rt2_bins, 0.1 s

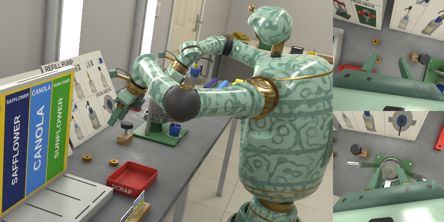R 533 24 162, 39 26 -88, 55 -84 0, 38. L 513 351 146, 40 5 -91, 12 -99 0, 58. Base. Camera -173 1468 639, 40 -86 -32, -88 -46 15

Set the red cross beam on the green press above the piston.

0 125 126 135 128 128 128 167 131 132 124 127 131 139 127 128 128 128
